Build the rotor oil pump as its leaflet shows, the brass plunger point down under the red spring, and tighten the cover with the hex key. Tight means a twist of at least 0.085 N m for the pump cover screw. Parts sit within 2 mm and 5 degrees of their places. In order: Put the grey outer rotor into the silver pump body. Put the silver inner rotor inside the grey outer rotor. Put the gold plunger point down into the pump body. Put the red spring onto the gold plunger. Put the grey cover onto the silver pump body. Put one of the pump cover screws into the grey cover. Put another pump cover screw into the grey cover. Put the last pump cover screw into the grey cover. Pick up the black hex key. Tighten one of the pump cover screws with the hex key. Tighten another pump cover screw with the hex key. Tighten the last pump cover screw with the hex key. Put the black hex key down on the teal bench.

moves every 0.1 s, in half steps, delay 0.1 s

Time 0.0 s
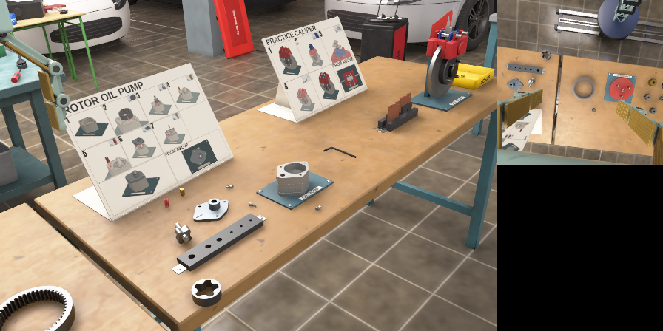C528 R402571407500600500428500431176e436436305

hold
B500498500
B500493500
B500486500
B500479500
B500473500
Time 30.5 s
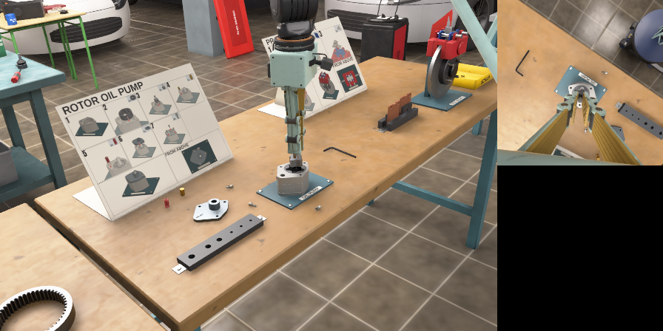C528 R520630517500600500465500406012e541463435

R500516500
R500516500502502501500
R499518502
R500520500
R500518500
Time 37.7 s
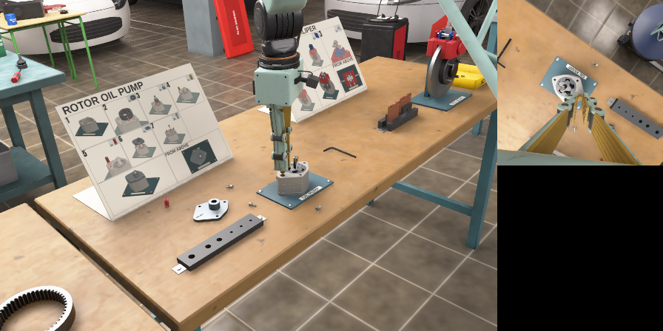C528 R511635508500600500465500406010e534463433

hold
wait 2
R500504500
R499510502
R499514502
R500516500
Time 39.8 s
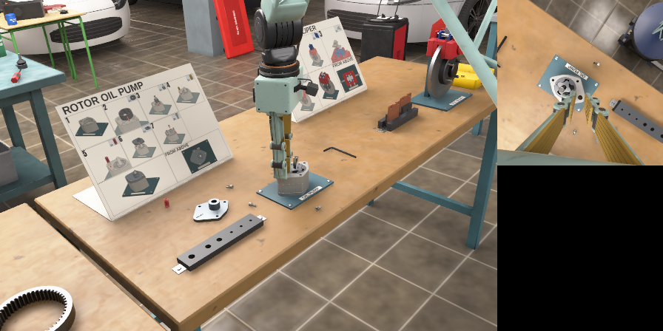C528 R511640508500600500465500406023e534466435

hold
hold
R492486499
R479472499500498500508
R457468495500494500500
R434476495498490499500
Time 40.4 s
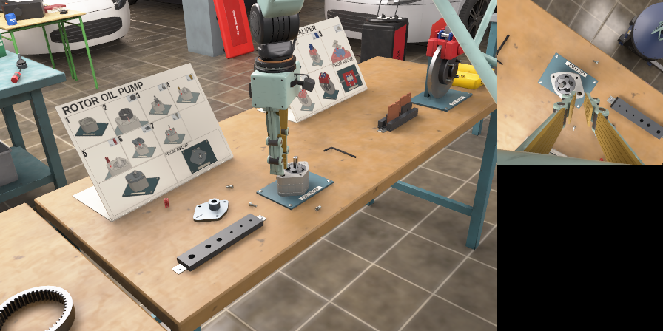C528 R504634507500600500468500405026e531463432

R408492494498488499500
R393510490500486500500
R384520491502484501500
R383520489502484501500
R383518489499484502500
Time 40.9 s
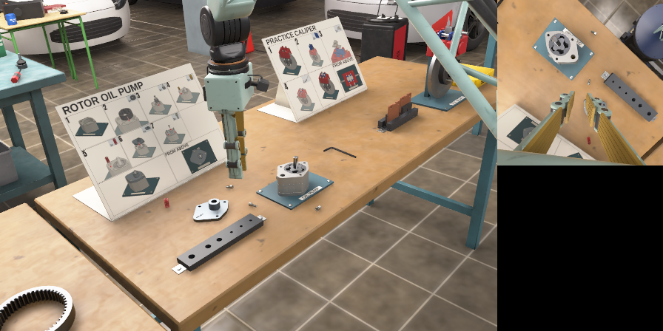C528 R477637505501600500480500402030e513470430

R382520491501484503500
R384520491501484503500
R386520490500484504500
R398522492500486504500
R415526492500488504500
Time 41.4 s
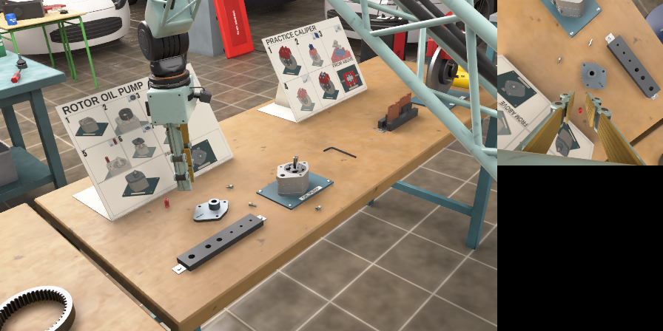C528 R444643502502600499496499400031e495482428

R440524495502492505500
R465520498503496503500
R485510501
R497504501500498504500
hold
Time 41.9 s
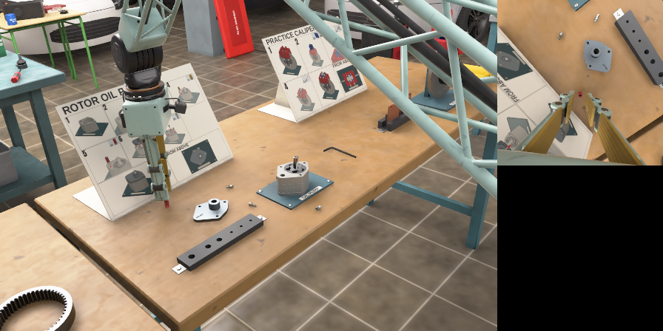C528 R437646502501600500500500400031e489487427

hold
hold
hold
hold
R501508498
R503518499
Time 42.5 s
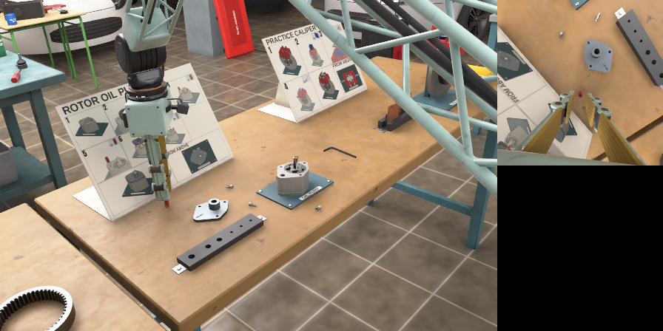C528 R437647502500600500500500400031e490487428

R502524501
R502520501
R500512500
hold
hold
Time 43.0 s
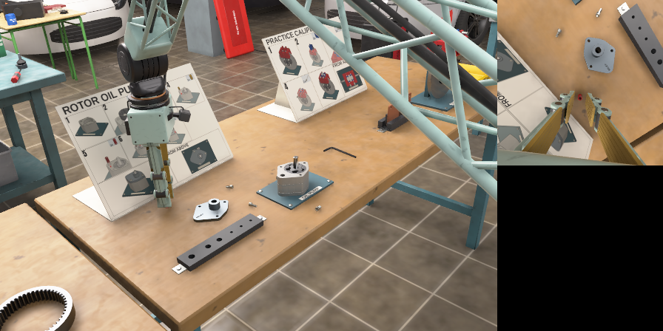C528 R437651502500600500500500400030e489489429

R500498500500500500470
hold
hold
hold
hold
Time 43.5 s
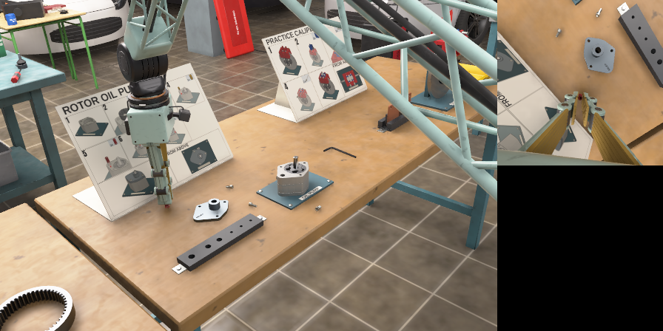C528 R437651502500600500500500400010e489489429

hold
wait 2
R513486500500502500500
R529472502500504500500
R554468505500508500500
R576474507498510499500
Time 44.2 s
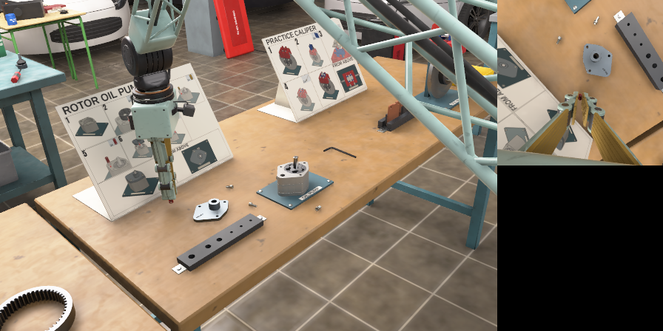C528 R446646502499600501495501400010e493483428

R597474508498512499500
R612470509498516499500
R618468509497516497500
R617468511497516497500
R618468509497516497500
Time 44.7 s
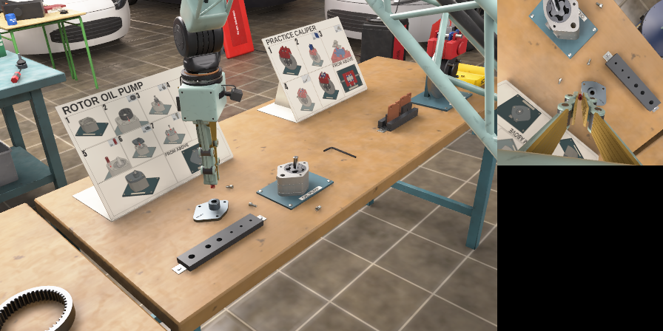C528 R474638505498600501483500402010e513470430

R618470509498514495500
R615470511500514496500
R611474511500516496500
R597488510499514497500
R574504506497510497500
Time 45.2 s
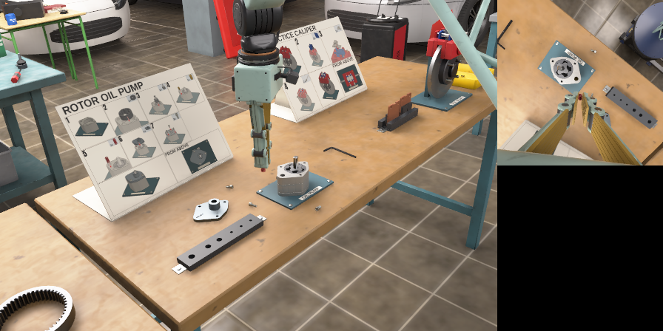C528 R506631508498600501468500405010e532461430

R545516504
R523518502500502496500
R508512501
hold
hold
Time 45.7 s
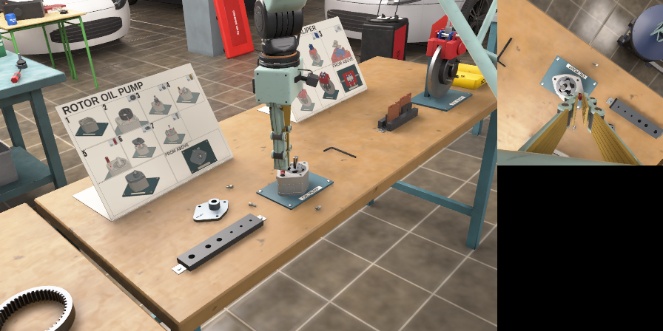C528 R511634508500600500466500406010e535462432

hold
hold
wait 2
R500506500501500503500
R499514502
R499518502
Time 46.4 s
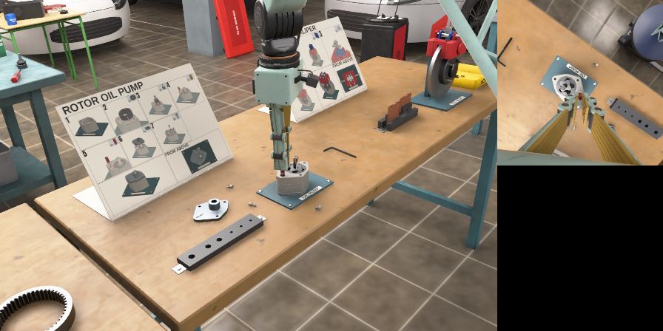C528 R511636508499600500466500406010e535463433

R500518500
R500516500
R500516500
hold
hold
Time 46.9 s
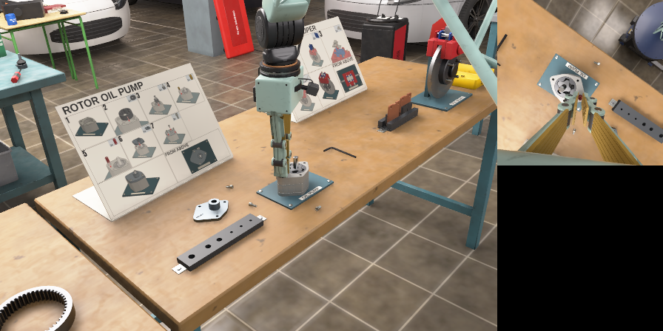C528 R511640508499600500466500406010e534465435

hold
hold
R500502500500500500512
hold
hold
hold
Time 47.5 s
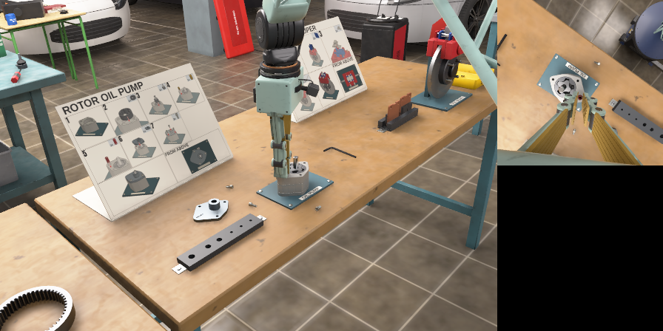C528 R511640508499600501466500406022e534465435

hold
hold
R492488497
R483476494500500500522
R462470488500502500500
R440476482
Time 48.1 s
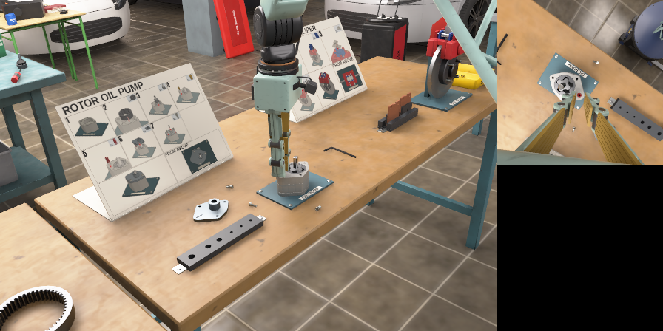C528 R508636507499600501466500406025e532463432

R419496477498502499500
R404516471498504499500
R394530470
R394528470500504500500
R408528472
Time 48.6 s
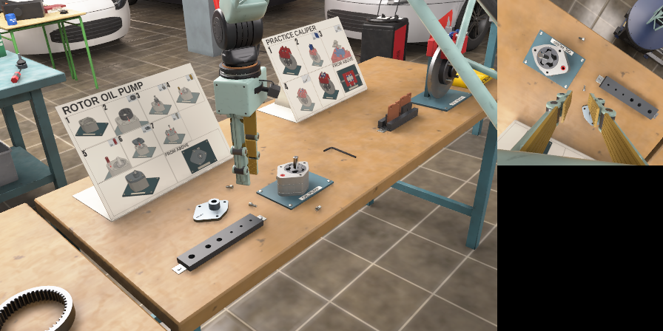C528 R483638500500600500464500407044e515467428

R425532477
R448524485501502503500
R469520493
R486512497
hold
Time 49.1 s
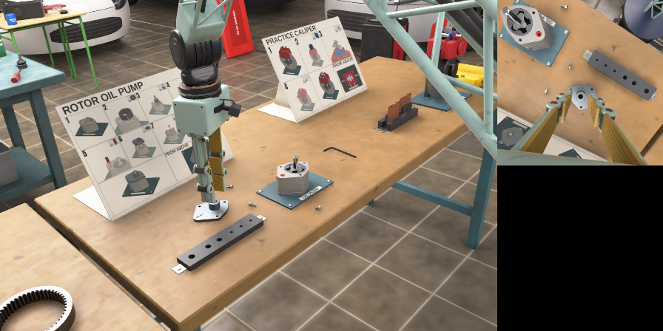C528 R468645495501600500462501408044e505472427

hold
hold
hold
hold
hold
R503506499
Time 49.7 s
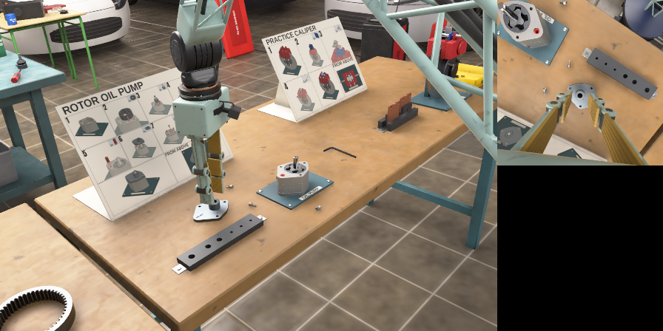C528 R468645495500600500462500408044e506472427

R504512500
R502522501
R500528500
R500524500
R500516500
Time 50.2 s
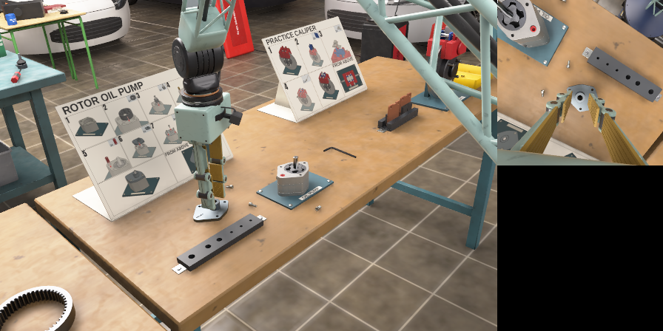C528 R468650495500600500462500408044e505475430

R500506500
hold
hold
R500500500500500500460
R500500500500500500460
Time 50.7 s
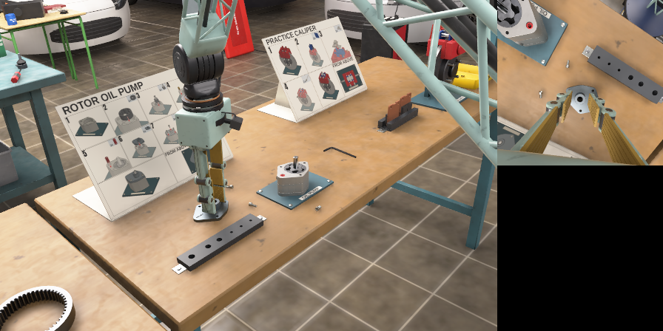C528 R468652495500600500462500408044e505476430

R500500500500500500460
R500500500500500500460
hold
hold
hold
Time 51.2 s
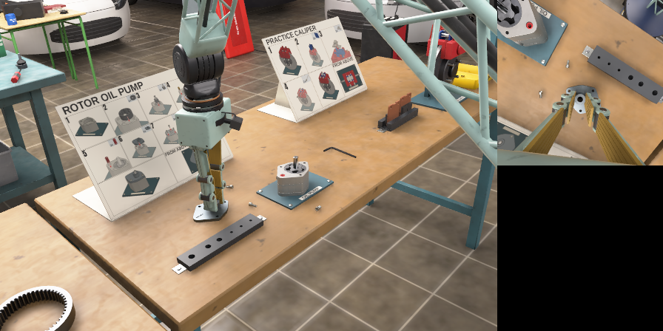C528 R468652495500600500462500408025e505476430

hold
R511478504
R526454512
R552440521
R572442531
R591442538
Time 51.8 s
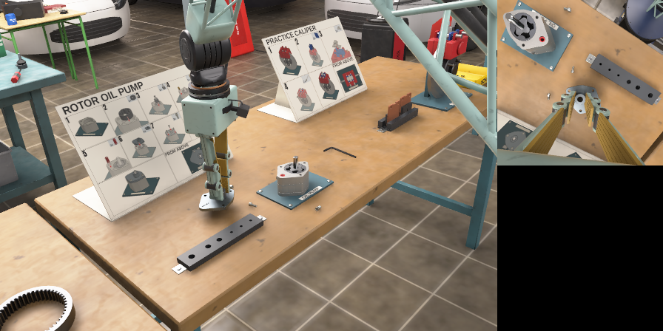C528 R476642499500600501462501408025e514468429

R602442542
R606444543499502497500
R605444545
R601448544
R596460540
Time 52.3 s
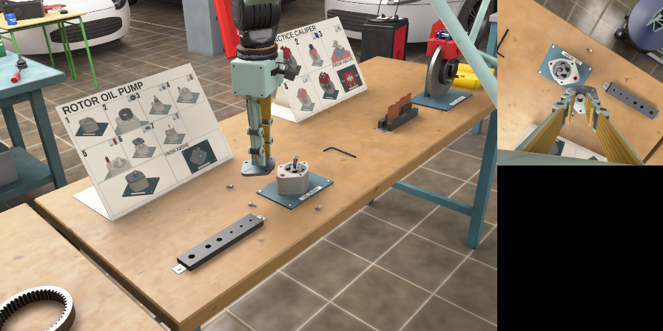C528 R504626510499600500461500408025e534459430

R576486532
R555510524
R529526513
R511522504
R500512500
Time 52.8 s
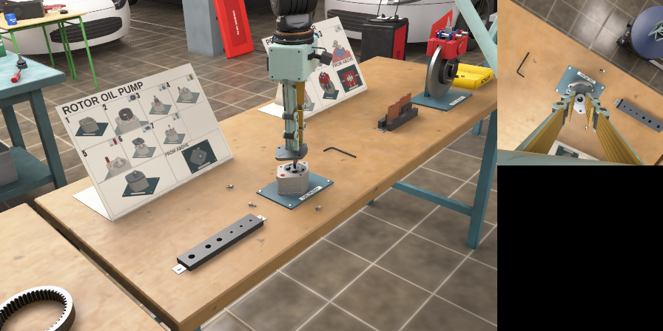C528 R520626517500600499461499408025e542461434

R498504499
hold
hold
R500500500
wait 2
R500504500499502502500
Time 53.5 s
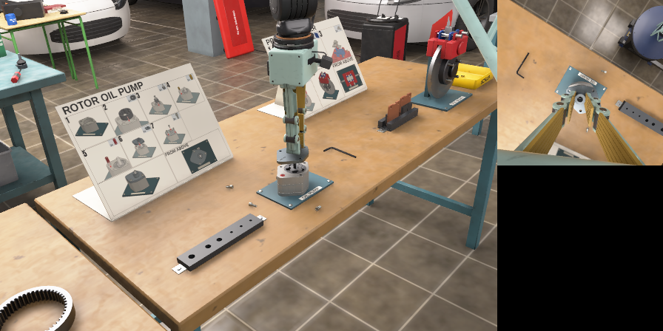C528 R520627517500600500461500408025e541461434

R500510500
R500514500
R500514500
R500518500
R500522500
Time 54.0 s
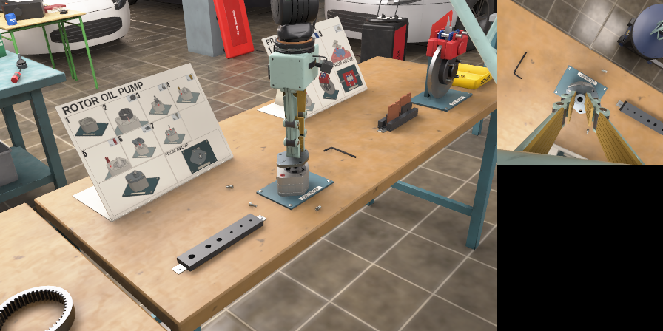C528 R520630517500600500460500408025e541464435

R500524500
R500522500
R500518500
R500512500
R500506500
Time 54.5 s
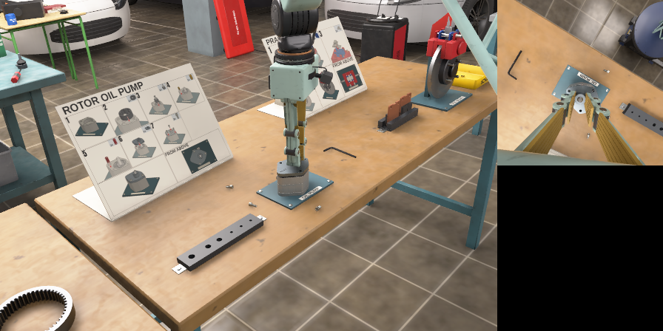C528 R520637517500600500460499408025e540467438

R500502500
hold
hold
R500504500500500500513
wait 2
R500502500
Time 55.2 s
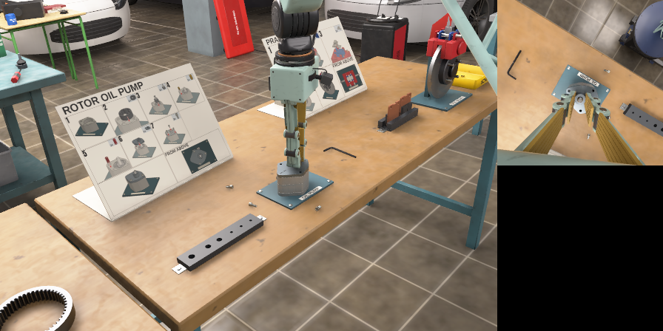C528 R520637517500600500460500408038e540467438

hold
hold
hold
hold
R500486500
R498470499
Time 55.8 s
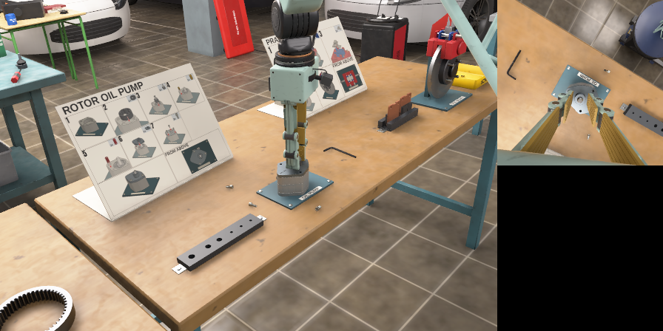C528 R520637517500600500460500408039e540466437

R489452500
R474450501500500500490
R452472502
R434502506498502499500
R414536507
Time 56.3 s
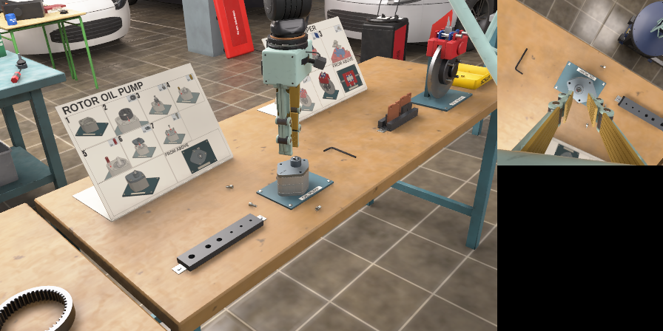C528 R512627517499600501460500408029e536463434

R404550505500502500500
R401554504
R405554503502502501500
R420558503
R439560503
